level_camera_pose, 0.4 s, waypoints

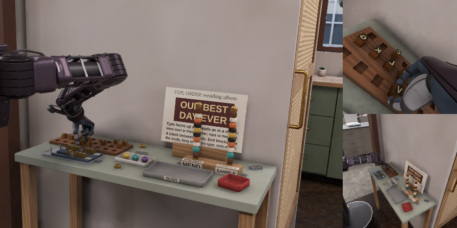R -320 436 1447, 0 100 0, 40 0 92, 14, tips 13 21 104, 13 58 106, 6 37 62, -8 33 55, -18 33 49. Base. Camera 462, 1 21 98, 100 -5 0
R420609612500600500540500592014t500500500i500500500m500500500r500500500l500500500 B500500500

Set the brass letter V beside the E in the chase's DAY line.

R420609612500600500540500592008t500503501i500494500r500501499
